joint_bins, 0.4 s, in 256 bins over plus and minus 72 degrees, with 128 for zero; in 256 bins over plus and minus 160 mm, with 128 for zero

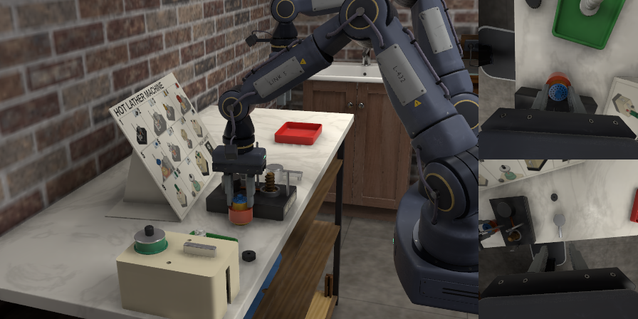R joints -9 23 8 82 -22 82 21, 484 -181 230, 0 0 -100, 0 -100 0, 41. L joints -47 55 -50 87 23 57 92, 513 88 58, 0 0 -100, 100 8 0, 35. Torso joints 511. Base. Camera 132 1123 555, 32 -88 -34, -94 -34 -3

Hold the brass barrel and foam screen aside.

128 128 128 128 128 128 128 96 126 122 126 124 123 138 126 1 128 128 128 128
